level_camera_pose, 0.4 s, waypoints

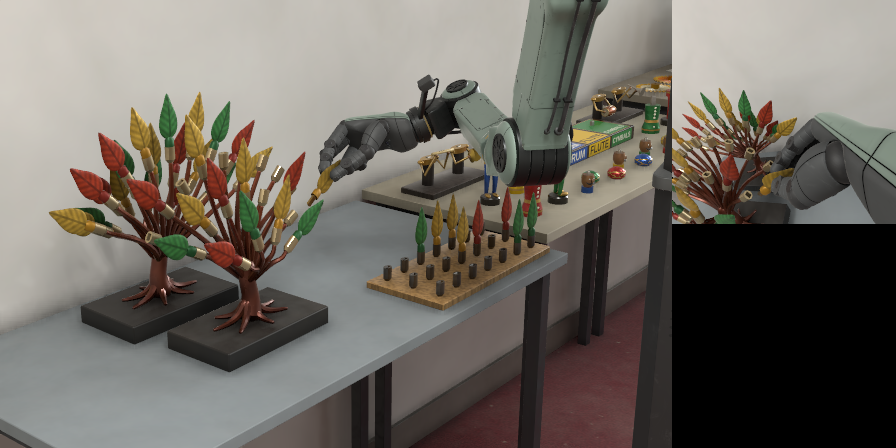R -10 545 1854, -58 53 -62, -75 -4 66, 0, tips 20 45 148, 31 64 150, 8 65 149, -14 51 68. Camera 780, 0 33 94, 100 1 0
R498636714442553438425496566000t500500500i500500500m500500500r500500500

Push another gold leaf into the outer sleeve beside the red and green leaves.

R495637712441550437426497567000t501509497i499495498m500497499
